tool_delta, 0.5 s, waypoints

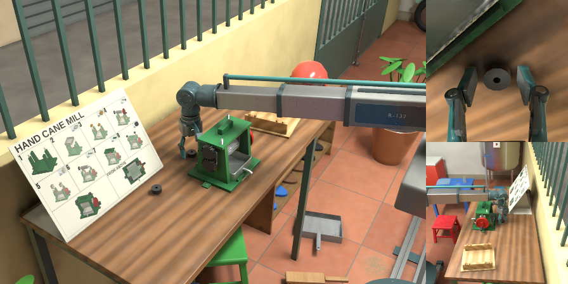R -77 865 1248, 0 100 0, -93 0 -38, 52. Camera 883, 0 55 84, 100 0 0

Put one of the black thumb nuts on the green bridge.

R500500500500501500470
